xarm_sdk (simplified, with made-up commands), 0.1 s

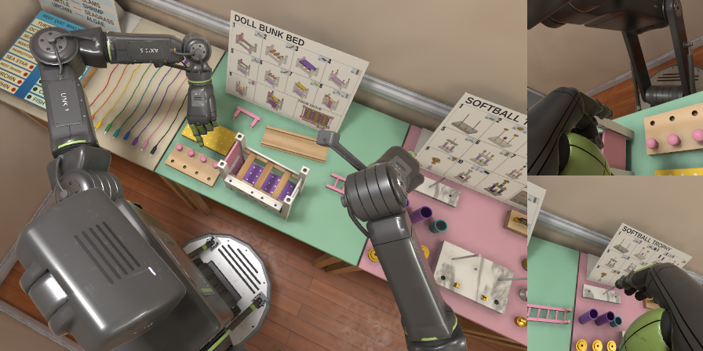R 478 -128 1206, 0 0 -100, 100 0 0, 96, tips 15 -12 123, 21 106 124, 4 106 125, -13 107 122, -28 104 102. L 343 304 955, 3 -8 -100, 72 70 -3, 67, tips 15 10 124, 15 -101 125, 6 -43 75, -10 -40 66, -22 -39 60. Base. Camera 191 -137 1829, 20 24 -95, 75 -66 -1
right.set_servo_cartesian([477.7, -128.5, 1205.8, -179.9, 0.1, 90.0])
right.set_gripper_position(850)
right.move_thumb(15.0, -12.0, 123.1)
right.move_index(21.1, 105.6, 124.2)
right.move_middle(4.0, 106.3, 125.3)
right.move_ring(-12.5, 106.7, 121.6)
right.move_little(-28.1, 104.4, 102.2)
left.set_servo_cartesian([342.6, 304.5, 955.2, -178.0, 4.3, 134.3])
left.set_gripper_position(591)
left.move_thumb(15.0, 9.7, 123.8)
left.move_index(15.2, -101.0, 125.2)
left.move_middle(6.1, -43.2, 74.5)
left.move_ring(-10.0, -39.7, 65.8)
left.move_little(-21.6, -38.9, 59.7)
base.move(0.0, 0.0, 0.0)

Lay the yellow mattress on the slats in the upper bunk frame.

right.set_servo_cartesian([477.4, -128.8, 1206.4, -179.9, 0.0, 90.0])
left.set_servo_cartesian([352.8, 322.6, 908.1, -179.1, 2.6, 123.7])
left.set_gripper_position(592)
left.move_thumb(15.1, 9.9, 123.7)
left.move_index(15.0, -102.6, 124.4)
left.move_middle(6.1, -43.2, 74.6)
left.move_ring(-10.1, -40.3, 65.5)
left.move_little(-21.2, -39.4, 59.3)
base.move(0.0, 0.1, 0.0)
